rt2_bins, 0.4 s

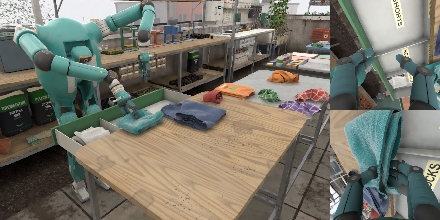R 620 -9 822, 63 7 -78, -78 0 -63, 8, tips 0 -12 144, 12 13 145, -12 13 145. L 408 261 942, 1 0 -100, 94 -33 0, 49, tips 0 34 146, 12 -33 147, -12 -32 147. Base. Camera 1474 -659 1317, -64 66 -39, 72 70 -1

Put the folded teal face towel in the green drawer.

0 124 127 132 128 124 126 255 128 128 128 128 128 128 128 128 128 128 128 128 128 128 128 155 128 128 128 128 128 128 128 128 128 128 128 128
